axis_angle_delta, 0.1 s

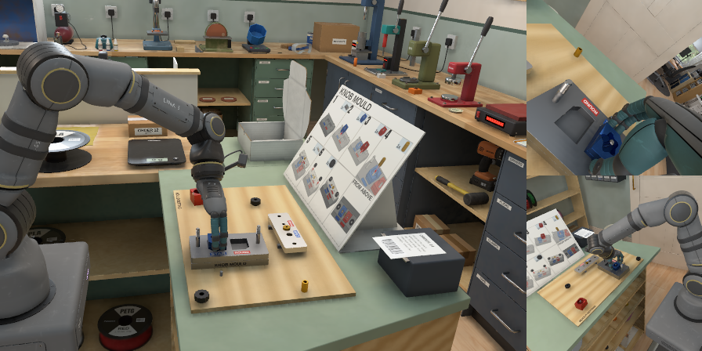R 436 29 911, 2 0 -100, -5 -100 0, 43, tips 13 12 105, 20 67 106, 5 67 106. Base. Camera 305 -785 1398, 24 89 -39, 97 -23 5

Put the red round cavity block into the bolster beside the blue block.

position: 0.0 -0.1 0.0; gripper: 5.0; thumb: 0.0 -0.4 0.0; index: 0.0 0.4 0.0; middle: 0.0 0.5 0.0
base: 0.0 0.0 0.0
